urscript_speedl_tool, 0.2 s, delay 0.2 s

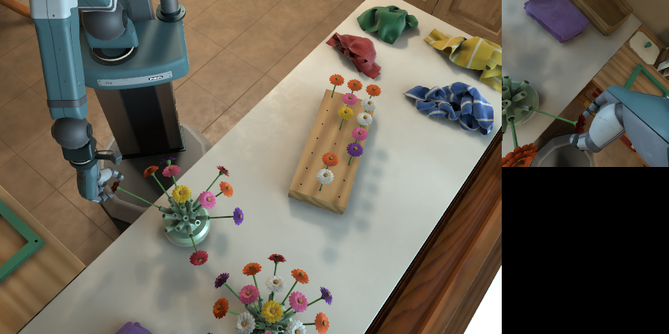R -320 1024 527, 37 85 38, -49 53 -69, 23, tips 15 20 124, 15 71 125, 7 44 66. Base. Camera 1177, 2 87 50, 100 -3 0

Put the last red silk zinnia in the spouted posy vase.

speedl(in_tool([0.059, 0.013, 0.042, 0.00, -0.05, -0.12]), a=5)
rq_move(234)
set_thumb([0.000, 0.000, 0.000])
set_index([0.000, 0.000, 0.000])
set_middle([0.000, 0.000, 0.000])
set_base([0.000, 0.000, 0.00])
